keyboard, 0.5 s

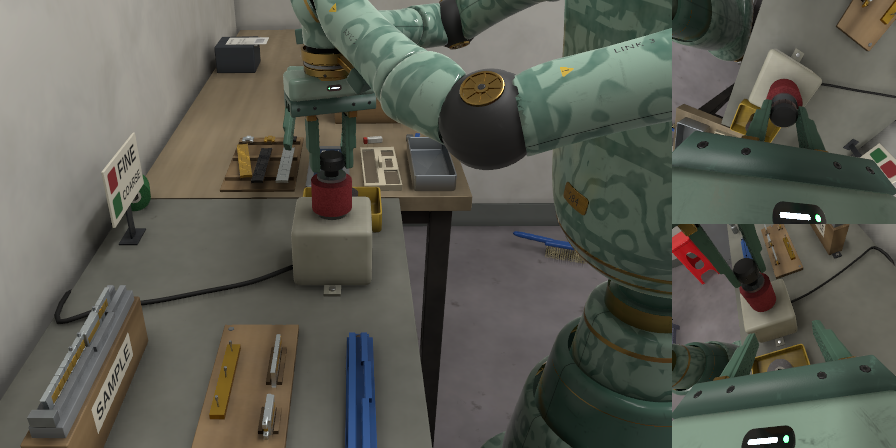R -36 377 925, -10 64 -76, -99 0 13, 76. L -12 357 810, 0 100 -1, -97 0 -25, 35. Base. Camera 528, -1 49 87, 100 2 0

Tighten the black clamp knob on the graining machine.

L> a1 r1 q6 z11
